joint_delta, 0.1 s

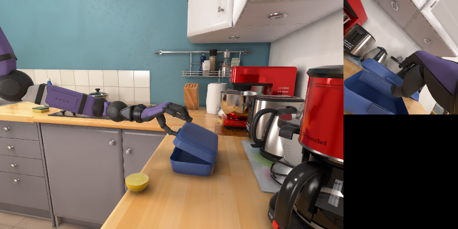R joints -56 10 69 39 7 6, 481 388 1024, 75 23 -63, 60 19 78, 56, tips 15 12 122, 21 83 123, 4 83 123, -12 84 120, -28 85 106. Torso joints 473. Base. Camera 783 -178 1210, -51 83 -22, 85 52 1

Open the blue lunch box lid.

R525514568471412449499t500500500i500500500m500500500r500500500l500500500
